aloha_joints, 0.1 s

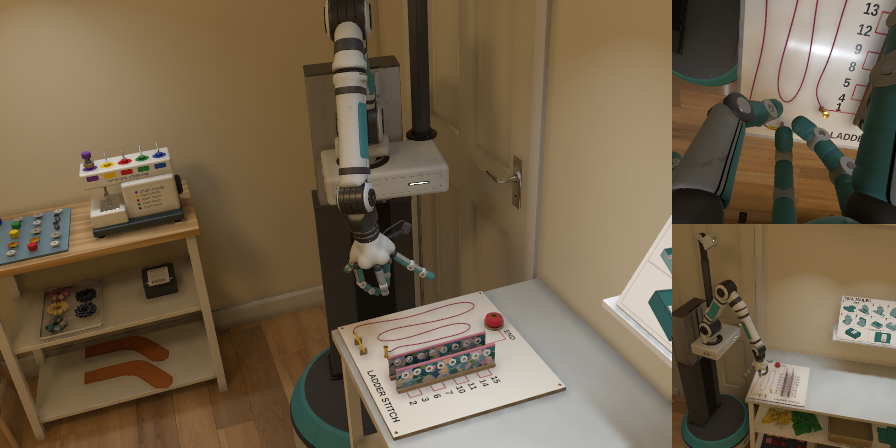R joints 9 22 130 19 34 8, 437 -10 141, -5 19 -98, 84 -53 -14, 15, tips 0 -15 147, 111 -36 131, 9 13 146, -10 13 146, -111 -36 131. Torso joints 738. Base. Camera 1838 -166 1095, -88 4 -48, 9 99 -9
[0.149, 0.377, 2.274, 0.329, 0.589, 0.142, 0.10, 0.000, -0.015, 0.147, 0.111, -0.036, 0.131, 0.009, 0.013, 0.146, -0.010, 0.013, 0.146, -0.111, -0.036, 0.131, 0.738, 0.000, 0.000, 0.000]

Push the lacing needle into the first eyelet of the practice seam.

[0.326, 0.490, 2.274, 0.642, 0.503, 0.096, 0.10, 0.000, -0.015, 0.147, 0.113, -0.037, 0.129, 0.009, 0.013, 0.146, -0.010, 0.013, 0.146, -0.113, -0.037, 0.129, 0.738, 0.000, 0.000, 0.000]
